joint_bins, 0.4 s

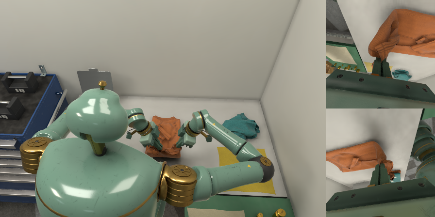R joints 69 61 -70 122 -113 88 -69, 387 -187 149, -6 41 -91, -99 -17 -1, 2. L joints 74 14 -82 110 -136 82 -18, 365 -99 136, -1 -49 -87, 100 4 -3, 3. Torso joints 326. Base. Camera -282 -278 1131, 66 16 -74, 23 -97 -1

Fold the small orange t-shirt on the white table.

146 103 127 89 130 143 110 0 140 130 139 101 148 129 108 1 128 128 128 128
